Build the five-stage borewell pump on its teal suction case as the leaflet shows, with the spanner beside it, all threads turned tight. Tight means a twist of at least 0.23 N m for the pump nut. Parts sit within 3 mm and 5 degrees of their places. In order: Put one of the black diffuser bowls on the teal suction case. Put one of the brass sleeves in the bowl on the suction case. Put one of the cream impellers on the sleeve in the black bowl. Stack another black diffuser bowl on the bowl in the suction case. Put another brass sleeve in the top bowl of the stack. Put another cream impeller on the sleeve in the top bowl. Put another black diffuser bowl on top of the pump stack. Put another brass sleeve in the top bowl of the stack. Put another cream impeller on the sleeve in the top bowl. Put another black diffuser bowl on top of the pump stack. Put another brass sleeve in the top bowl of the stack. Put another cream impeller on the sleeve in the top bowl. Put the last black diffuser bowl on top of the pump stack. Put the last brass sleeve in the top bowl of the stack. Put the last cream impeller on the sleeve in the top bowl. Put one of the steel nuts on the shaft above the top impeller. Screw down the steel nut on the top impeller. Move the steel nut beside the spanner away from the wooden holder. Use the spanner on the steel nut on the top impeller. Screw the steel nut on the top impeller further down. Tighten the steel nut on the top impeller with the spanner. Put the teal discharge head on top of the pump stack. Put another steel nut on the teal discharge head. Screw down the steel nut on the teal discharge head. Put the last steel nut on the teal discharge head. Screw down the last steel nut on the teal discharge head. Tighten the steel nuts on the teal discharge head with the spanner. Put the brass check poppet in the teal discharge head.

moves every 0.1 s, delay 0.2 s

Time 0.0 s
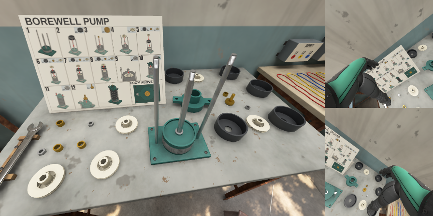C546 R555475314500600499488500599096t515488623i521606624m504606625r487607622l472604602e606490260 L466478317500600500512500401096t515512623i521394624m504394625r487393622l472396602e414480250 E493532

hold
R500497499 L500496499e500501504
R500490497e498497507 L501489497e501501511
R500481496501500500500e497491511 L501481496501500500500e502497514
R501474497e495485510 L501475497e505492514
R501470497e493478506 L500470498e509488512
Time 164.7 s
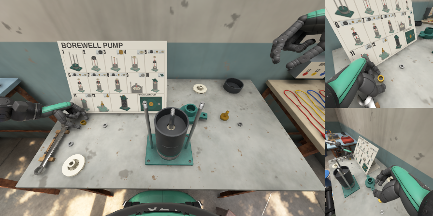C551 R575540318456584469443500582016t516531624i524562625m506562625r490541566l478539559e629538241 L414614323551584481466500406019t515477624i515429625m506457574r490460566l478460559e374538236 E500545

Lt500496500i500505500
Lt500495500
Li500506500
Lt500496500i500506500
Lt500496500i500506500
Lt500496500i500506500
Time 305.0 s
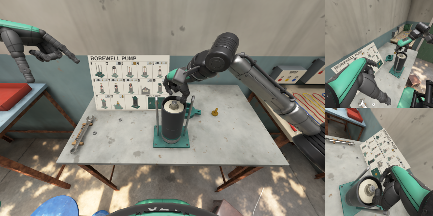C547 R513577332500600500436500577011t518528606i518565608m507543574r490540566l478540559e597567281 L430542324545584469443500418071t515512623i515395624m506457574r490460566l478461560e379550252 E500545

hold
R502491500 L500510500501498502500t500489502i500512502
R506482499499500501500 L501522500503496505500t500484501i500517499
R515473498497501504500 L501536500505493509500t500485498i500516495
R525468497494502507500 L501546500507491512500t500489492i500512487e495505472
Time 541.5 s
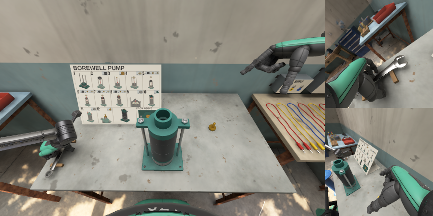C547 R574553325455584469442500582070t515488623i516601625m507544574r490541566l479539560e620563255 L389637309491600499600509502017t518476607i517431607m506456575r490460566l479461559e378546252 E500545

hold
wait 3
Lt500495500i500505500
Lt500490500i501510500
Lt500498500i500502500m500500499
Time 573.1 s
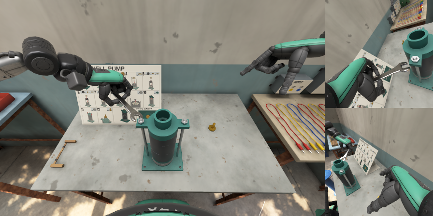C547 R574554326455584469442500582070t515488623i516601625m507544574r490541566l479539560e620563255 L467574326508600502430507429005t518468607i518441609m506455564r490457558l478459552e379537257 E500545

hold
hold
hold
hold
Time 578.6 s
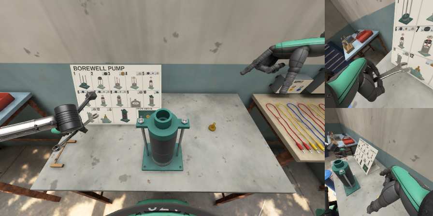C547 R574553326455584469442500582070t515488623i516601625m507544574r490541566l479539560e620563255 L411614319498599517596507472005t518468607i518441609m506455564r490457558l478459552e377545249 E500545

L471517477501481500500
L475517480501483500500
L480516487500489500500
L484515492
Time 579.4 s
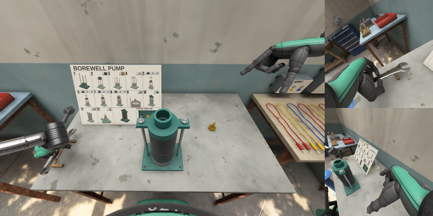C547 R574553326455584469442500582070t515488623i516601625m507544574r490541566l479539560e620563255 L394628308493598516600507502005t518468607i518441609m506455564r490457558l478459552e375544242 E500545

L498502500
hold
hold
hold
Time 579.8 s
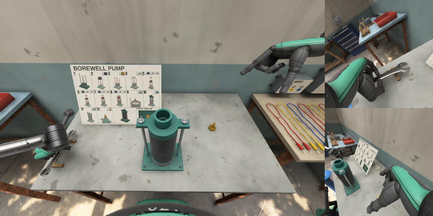C547 R574553326455584469442500582070t515488623i516601625m507544574r490541566l479539560e620563255 L393629308493598517600507502005t518468607i518441609m506455564r490457558l478459552e375544242 E500545

hold
hold
hold
hold
L500500500
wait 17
L500502500
L500505500
L500508499
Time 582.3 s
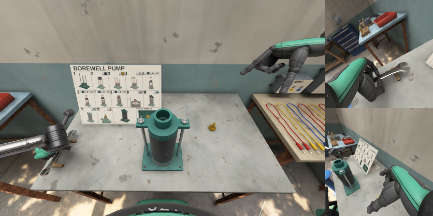C547 R574553326455584469442500582070t515488623i516601625m507544574r490541566l479539560e620563255 L393630308493598517600507502005t518468607i518441609m506455564r490457558l478459552e375544242 E500545

L500507499
L500504500
hold
hold
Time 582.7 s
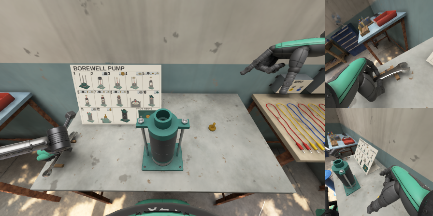C547 R574553326455584469442500582070t515488623i516601625m507544574r490541566l479539560e620563255 L393633308493598516600507502005t518468607i518441609m506455564r490457558l478459552e376545243 E500545

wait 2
L500501500
L500503500
L500504499
L500504499
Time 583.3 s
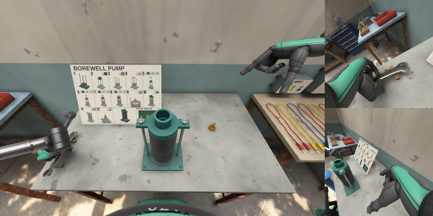C547 R574553326455584469442500582070t515488623i516601625m507544574r490541566l479539560e620563255 L393633308493598517600507502005t518468607i518441609m506455564r490457558l478459552e376545243 E500545

L500504499
L500505500
L500505500
L500505500
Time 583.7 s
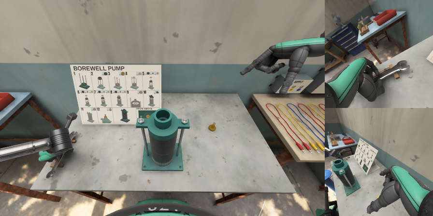C547 R574553326455584469442500582070t515488623i516601625m507544574r490541566l479539560e620563255 L393635308493598517600507502005t518468607i518441609m506455564r490457558l478459552e376547244 E500545

L500499500t499494497i502508495m500500499r500500499
Ll500499499
hold
Lm500500499r500499499
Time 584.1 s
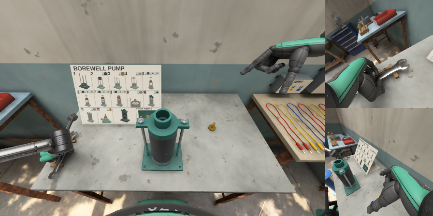C547 R574553326455584469442500582070t515488623i516601625m507544574r490541566l479539560e620563255 L392636308493598517600507502005t518468607i518441608m506455564r490457558l478459552e376547244 E500545

hold
hold
Lt500494497
Lt500497499i500504498
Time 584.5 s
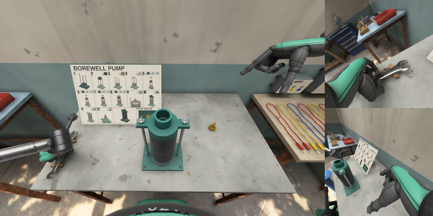C547 R574553326455584469442500582070t515488623i516601625m507544574r490541566l479539560e620563255 L393636308493598517600507502005t517468607i519441608m506455563r490457556l478458551e376547244 E500545

Lt500501500i500499500
Lt500502500
Lt500502500i500498500
Lt500503500i500497500
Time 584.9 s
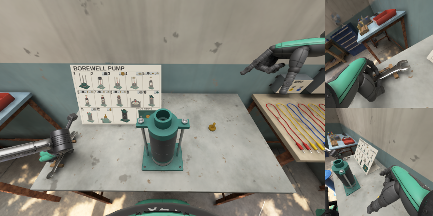C547 R574553326455584469442500582070t515488623i516601625m507544574r490541566l479539560e620563255 L393636308493598517600507502005t517468607i518440609m506455563r490457556l478458551e376547244 E500545

Lt500505500i499493499m500501503r500502502l500501502
Lt500506500i499492499m500501507r500501504
Lm500502507r500502506l501502505
Lm500500506r500501504l500501504
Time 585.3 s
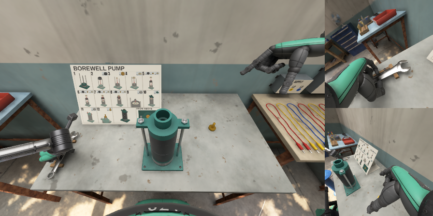C547 R574553326455584469442500582070t515488623i516601625m507544574r490541566l479539560e620563255 L393636308493598517600507502013t517473607i518434608m506456565r490458558l478459552e376547244 E500545

Lm500500505l500500503
Lr500500502l500500502
Lr500500502
Li499500500r500500502l501500502
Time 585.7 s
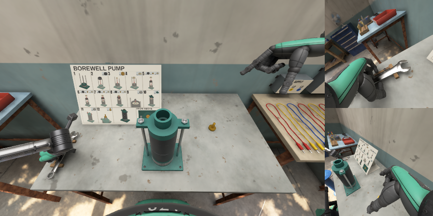C547 R574553326455584469442500582070t515488623i516601625m507544574r490541566l479539560e620563255 L393636308493598517600507502018t517476607i518430608m506457573r490459562l478460557e376547244 E500545

Lr500500502
Ll500500501
Lr500501501l500501501
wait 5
L501501500497499500500t500499500
L501502501494499500500i500501500
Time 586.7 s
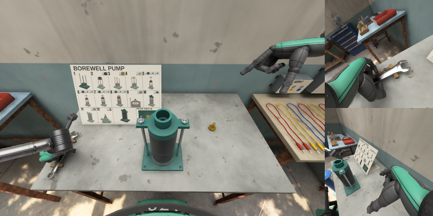C547 R574553326455584469442500582070t515488623i516601625m507544574r490541566l479539560e620563255 L393636308493598517600507502018t517476607i517430607m506457574r490460566l478461560e376547244 E500545

L501502502492498500500
L501502501491498500500
L501502501492499500500
L501502501493499500500
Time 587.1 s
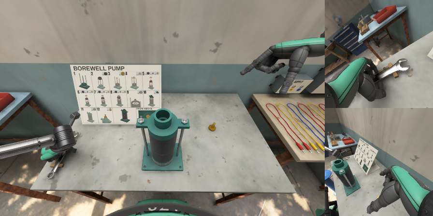C547 R574553326455584469442500582070t515488623i516601625m507544574r490541566l479539560e620563255 L393636308493599508600507503016t517475607i517431607m506457574r490460566l478461560e377548246 E500545

hold
hold
L500500500
hold
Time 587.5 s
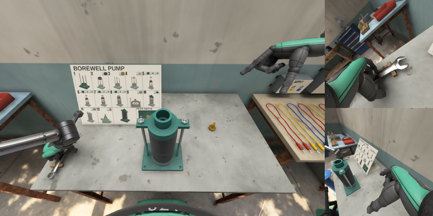C547 R574553326455584469442500582070t515488623i516601625m507544574r490541566l479539560e620563255 L393637308493600500600507504016t517475607i517431607m506457574r490460566l478461560e378550249 E500545

hold
Lt500496500i500505500
Lt500490500i501510501
Lt500499499i500501499
Lt500497498i500502498m500500498r500499498l501500498
Lt501495497i501505496m500500497r500500497
Lt501493498i501507498m500500497r500500497l501500497
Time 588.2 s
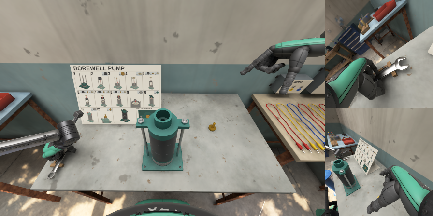C547 R574553326455584469442500582070t515488623i516601625m507544574r490541566l479539560e620563255 L393637308493600500600507504009t517470606i518436607m506457574r490460566l478461560e378550249 E500545

Lm500500497r500500497
Lt500494498i501506498m500500497r500500497l501500497
Li501506498m500500497r500500497
Lm500500497r500500497l500500498
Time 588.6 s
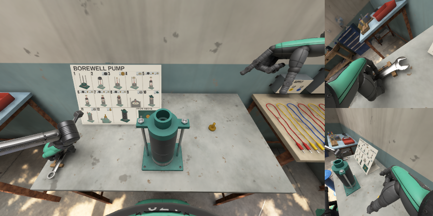C547 R574553326455584469442500582070t515488623i516601625m507544574r490541566l479539560e620563255 L393637308493600500600507504004t518467605i518439606m506457569r490460561l479461556e378550249 E500545

Lt501494498i501507498m500500497r500499497l500500498
Lm500500497l500499498
hold
Lm500499498r499499498l500499499
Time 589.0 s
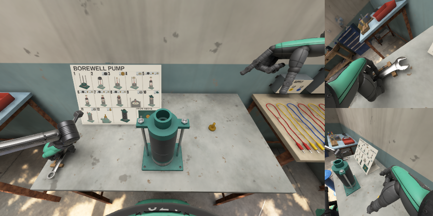C547 R574553326455584469442500582070t515488623i516601625m507544574r490541566l479539560e620563255 L393637308493600500600507504004t518467605i518439607m507457566r490459558l479461553e378550249 E500545

hold
L499501500
Lt500493497m500499499r500498499l500499499
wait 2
L500495500
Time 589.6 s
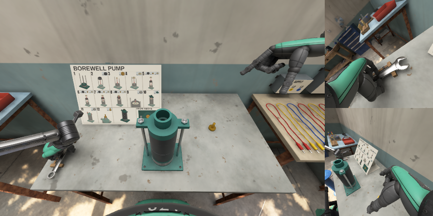C547 R574553326455584469442500582070t515488623i516601625m507544574r490541566l479539560e620563255 L393637308493600500600507504005t518467606i518439607m506455563r490458556l478459551e378550249 E500545

L500490500
L500490500
hold
Lt501493497i502508496
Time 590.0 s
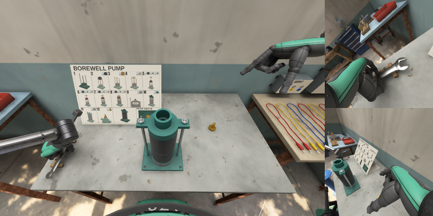C547 R574553326455584469442500582070t515488623i516601625m507544574r490541566l479539560e620563255 L393635308493600500600507504004t517466606i518439608m506455563r490457556l478459551e378549249 E500545

hold
hold
hold
L500499500t500496499i500506497
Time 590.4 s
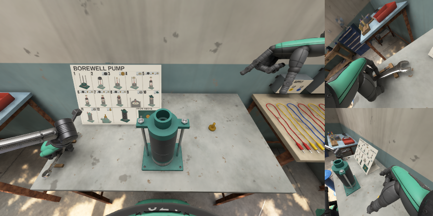C547 R574553326455584469442500582070t515488623i516601625m507544574r490541566l479539560e620563255 L393634308493600500600507504004t517466605i519439608m506455563r490457556l478459551e378549248 E500545

Lt501498500i500505498m500501502r500501502l500500501
Li500505497m500501503r500501503l501501502
L500499500
Lm500500503r500501502l501501502
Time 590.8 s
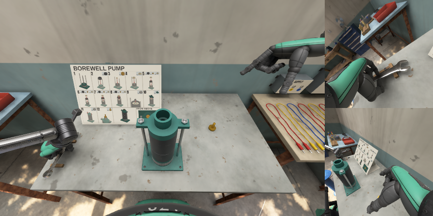C547 R574553326455584469442500582070t515488623i516601625m507544574r490541566l479539560e620563255 L393634308493600500600507504004t518467606i518439608m506456564r490458558l478459552e378549248 E500545

hold
hold
hold
hold
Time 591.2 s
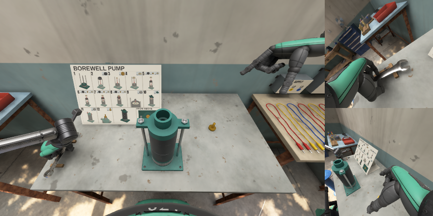C547 R574553326455584469442500582070t515488623i516601625m507544574r490541566l479539560e620563255 L393634308493600500600507504005t518467607i518440608m506456567r490459560l479460554e378549248 E500545

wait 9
Lt500496498m500500501r500500501l500500501
hold
hold
hold
hold
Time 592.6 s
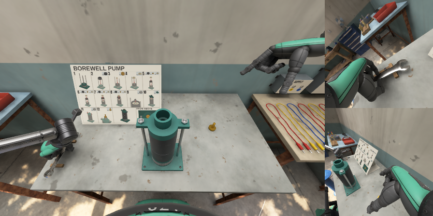C547 R574553326455584469442500582070t515488623i516601625m507544574r490541566l479539560e620563255 L393634308493600500600507504005t518467606i518440608m506456568r490459560l478460555e378549248 E500545

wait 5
L500501500
L500503500
L500505500
L500504500
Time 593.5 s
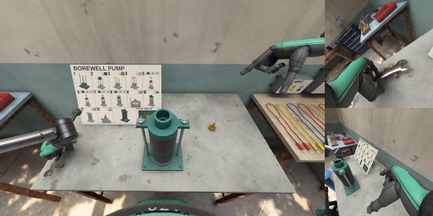C547 R574553326455584469442500582070t515488623i516601625m507544574r490541566l479539560e620563255 L393634308493600500600507504005t518467606i518440608m506456568r490459561l478460555e378549249 E500545

L501504500
L501504500
L500499500t500495498i501505497m500500499r500500499l500500499
hold
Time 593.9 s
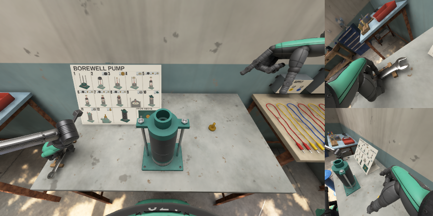C547 R574553326455584469442500582070t515488623i516601625m507544574r490541566l479539560e620563255 L393636308493600500600507504005t518467606i518439607m506456568r490459561l478460555e378550249 E500545

Lt500493497i501506497m500500498r500499498l500499498
L500500500
Lt500492497i501508497m500499497r500499498
Lr499499498l500499499
